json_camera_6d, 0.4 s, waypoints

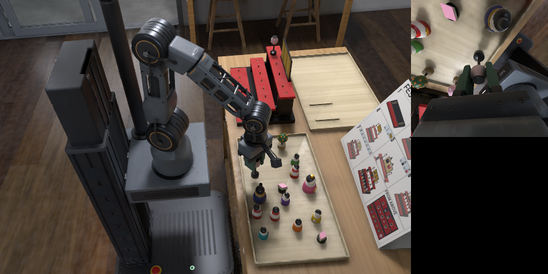R 153 78 1126, 6 70 71, -76 49 -42, 27. Base. Camera 962, -6 -70 -72
{"arm": {"position": [0.153, 0.078, 1.126], "rotation": [0.647, 0.517, -0.561, -0.760, 0.493, -0.423], "gripper": 0.027}, "base": [0.000, 0.000, 0.000]}

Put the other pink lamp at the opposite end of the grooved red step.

{"arm": {"position": [0.204, -0.069, 1.173], "rotation": [0.881, 0.302, -0.363, -0.469, 0.653, -0.595], "gripper": 0.021}, "base": [0.000, 0.000, 0.000]}
